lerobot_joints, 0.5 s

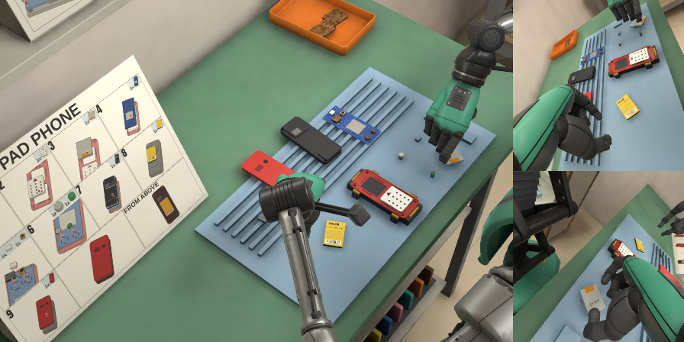R joints 78 69 -98 121 106 -51 -60, 325 -145 33, -1 0 -100, -16 99 0, 25, tips 17 19 106, 16 75 107, 6 43 74, -10 40 66, -21 39 59. L joints 29 67 -33 120 86 -62 -29, 407 193 90, 0 0 -100, -42 91 0, 15, tips 16 -25 124, 15 -68 126, 6 -43 74, -10 -40 66, -21 -39 60. Torso joints 300. Base. Camera -29 835 1180, 41 -48 -78, -77 -64 -1
{"right_j1.pos": 77.5, "right_j2.pos": 69.2, "right_j3.pos": -97.8, "right_j4.pos": 121.0, "right_j5.pos": 105.7, "right_j6.pos": -50.7, "right_j7.pos": -60.5, "right_grip.pos": 27, "right_thumb_x.pos": 16.6, "right_thumb_y.pos": 18.6, "right_thumb_z.pos": 106.5, "right_index_x.pos": 16.3, "right_index_y.pos": 74.7, "right_index_z.pos": 107.4, "right_middle_x.pos": 6.1, "right_middle_y.pos": 43.5, "right_middle_z.pos": 74.1, "right_ring_x.pos": -10.0, "right_ring_y.pos": 40.2, "right_ring_z.pos": 66.1, "right_little_x.pos": -21.4, "right_little_y.pos": 39.3, "right_little_z.pos": 59.5, "left_j1.pos": 28.9, "left_j2.pos": 67.1, "left_j3.pos": -32.6, "left_j4.pos": 119.8, "left_j5.pos": 86.0, "left_j6.pos": -61.7, "left_j7.pos": -28.7, "left_grip.pos": 16, "left_thumb_x.pos": 15.5, "left_thumb_y.pos": -25.4, "left_thumb_z.pos": 124.4, "left_index_x.pos": 15.1, "left_index_y.pos": -67.6, "left_index_z.pos": 125.8, "left_middle_x.pos": 6.5, "left_middle_y.pos": -43.5, "left_middle_z.pos": 74.1, "left_ring_x.pos": -9.8, "left_ring_y.pos": -40.1, "left_ring_z.pos": 66.2, "left_little_x.pos": -21.3, "left_little_y.pos": -39.0, "left_little_z.pos": 59.8, "t1.pos": 300.0, "forward.pos": 0.0, "left.pos": 0.0, "turn_left.pos": 0.0}

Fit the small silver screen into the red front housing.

{"right_j1.pos": 79.4, "right_j2.pos": 77.1, "right_j3.pos": -104.2, "right_j4.pos": 132.9, "right_j5.pos": 74.7, "right_j6.pos": -35.2, "right_j7.pos": -11.2, "right_grip.pos": 27, "right_thumb_x.pos": 16.6, "right_thumb_y.pos": 18.6, "right_thumb_z.pos": 106.4, "right_index_x.pos": 16.0, "right_index_y.pos": 73.8, "right_index_z.pos": 106.9, "right_middle_x.pos": 6.1, "right_middle_y.pos": 43.5, "right_middle_z.pos": 74.2, "right_ring_x.pos": -10.1, "right_ring_y.pos": 40.2, "right_ring_z.pos": 66.1, "right_little_x.pos": -20.5, "right_little_y.pos": 39.0, "right_little_z.pos": 59.5, "left_j1.pos": 29.0, "left_j2.pos": 67.2, "left_j3.pos": -32.6, "left_j4.pos": 120.0, "left_j5.pos": 86.0, "left_j6.pos": -61.8, "left_j7.pos": -28.5, "left_grip.pos": 16, "left_thumb_x.pos": 16.0, "left_thumb_y.pos": -25.7, "left_thumb_z.pos": 124.4, "left_index_x.pos": 15.6, "left_index_y.pos": -67.8, "left_index_z.pos": 124.9, "left_middle_x.pos": 6.3, "left_middle_y.pos": -43.3, "left_middle_z.pos": 74.9, "left_ring_x.pos": -9.8, "left_ring_y.pos": -40.1, "left_ring_z.pos": 66.3, "left_little_x.pos": -21.1, "left_little_y.pos": -39.0, "left_little_z.pos": 59.9, "t1.pos": 299.0, "forward.pos": 0.0, "left.pos": -0.1, "turn_left.pos": 0.0}
